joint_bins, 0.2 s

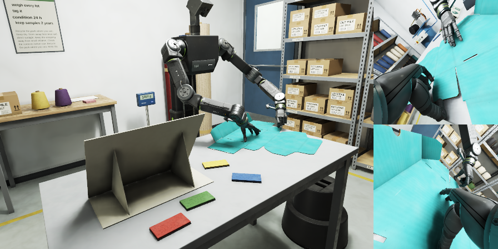R joints 33 11 -45 57 71 -64 -80, 488 -22 801, 1 5 -100, -8 100 5, 81, tips -19 -18 90, 20 108 93, -9 111 98, -17 113 90, -33 105 70. L joints 30 41 -53 65 110 -35 -76, 530 226 810, 13 -19 -97, -57 79 -23, 29, tips 12 -11 91, 13 -67 91, 5 -36 62, -8 -34 56, -18 -33 50. Torso joints 842. Base. Camera 1294 -1045 1281, -76 58 -29, 61 79 -5

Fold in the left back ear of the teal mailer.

128 128 128 128 128 128 128 255 128 128 128 128 128 128 128 128 128 128 128 128 128 128 128 116 126 148 129 147 121 102 83 128 128 128 128 128 128 128 128 128 128 128 128 128 128 128 128 128 128 128
